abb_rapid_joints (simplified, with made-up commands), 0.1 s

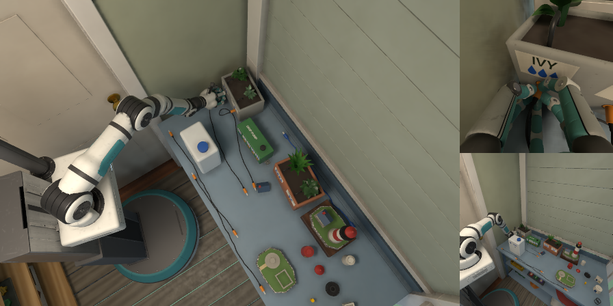R joints -40 84 68 24 -30 131, 692 470 44, 75 37 -55, -13 -73 -67, 8, tips 0 -12 146, 18 -6 145, 7 10 146, -6 10 145, -11 -4 145. Torso joints 874. Base. Camera 529 -333 1474, 7 32 -95, 95 -32 -4
MoveAbsJ [-40.2,83.9,67.9,23.7,-30.1,130.7], v10, fine, tool0;
g_MoveTo 7.9;
Set_thumb [0.0,-12.0,145.6];
Set_index [18.3,-6.2,144.7];
Set_middle [7.1,10.0,145.7];
Set_ring [-6.1,9.9,144.9];
Set_little [-10.7,-4.0,144.7];
Set_torso [873.9];
Set_base [0.0,0.0,0.0];

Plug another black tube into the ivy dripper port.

MoveAbsJ [-40.4,83.9,68.1,24.0,-30.8,130.3], v20, fine, tool0;
g_MoveTo 0.0;
Set_thumb [0.0,-2.0,138.6];
Set_index [3.3,-1.2,135.7];
Set_middle [-2.9,-4.0,134.7];
Set_ring [1.9,-3.1,134.9];
Set_little [3.3,1.0,134.7];
Set_base [-0.2,-0.1,0.0];
